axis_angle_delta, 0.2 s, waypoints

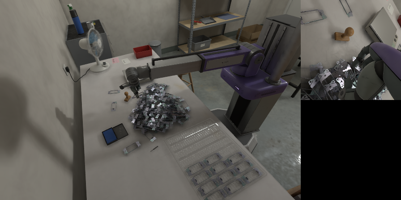R 822 -44 115, -19 23 -95, 15 -95 -26, 12, tips 18 25 104, 17 71 105, 7 33 70, -8 29 65, -16 31 57. Base. Camera 860 778 819, -12 -73 -68, -97 23 -9

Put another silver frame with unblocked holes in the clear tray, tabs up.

position: -2.3 9.6 0.0; rotation: 0.92 0.10 -0.37 0.2; gripper: 0.0; thumb: 0.1 1.0 -0.4; index: 0.2 -1.1 -0.5; middle: 0.0 0.0 -0.1; ring: 0.0 0.0 -0.1; little: 0.1 0.0 0.1
base: 0.0 0.0 0.0
